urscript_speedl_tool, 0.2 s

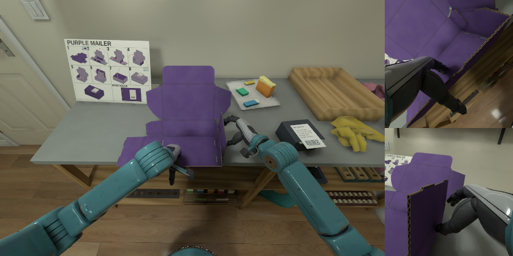R 123 469 388, -60 72 35, 10 -37 92, 67, tips 15 6 124, 21 88 125, 4 88 125. L -63 525 272, -1 100 -8, -11 -8 -99, 96, tips 15 12 123, 21 -106 124, 4 -106 126. Base. Head 0 49. Camera 1347, 0 75 66, 100 0 0

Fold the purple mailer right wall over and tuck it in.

speedl(in_tool([-0.024, 0.016, 0.017, 0.38, 0.30, 0.49]), a=5) # right
rq_move(68) # right
set_thumb([0.001, -0.007, 0.000]) # right
set_index([-0.002, 0.010, 0.000]) # right
set_middle([0.000, 0.006, 0.000]) # right
speedl(in_tool([0.000, 0.000, 0.000, 0.00, 0.00, 0.00]), a=5) # left
rq_move(0) # left
set_thumb([0.000, 0.000, 0.000]) # left
set_index([0.000, 0.000, 0.000]) # left
set_middle([0.000, 0.000, 0.000]) # left
set_base([0.000, 0.000, 0.00])
set_head([0.00, 0.00])
